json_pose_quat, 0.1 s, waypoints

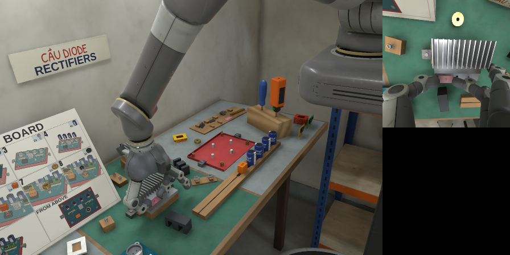R 446 373 43, 0 -6 -100, -5 -100 6, 25, tips 0 -26 157, 30 100 174, 0 22 160, -30 100 174. Base. Camera -41 796 570, 56 -70 -44, -80 -60 -7
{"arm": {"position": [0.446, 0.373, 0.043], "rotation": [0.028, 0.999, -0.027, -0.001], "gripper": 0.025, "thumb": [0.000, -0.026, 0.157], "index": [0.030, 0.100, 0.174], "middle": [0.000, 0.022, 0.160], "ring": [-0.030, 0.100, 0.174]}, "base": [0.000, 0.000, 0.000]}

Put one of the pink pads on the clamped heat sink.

{"arm": {"position": [0.445, 0.373, 0.042], "rotation": [0.028, 0.999, -0.025, -0.002], "gripper": 0.009, "thumb": [0.000, -0.023, 0.156], "index": [0.030, 0.101, 0.173], "middle": [0.000, 0.019, 0.159], "ring": [-0.030, 0.101, 0.173]}}
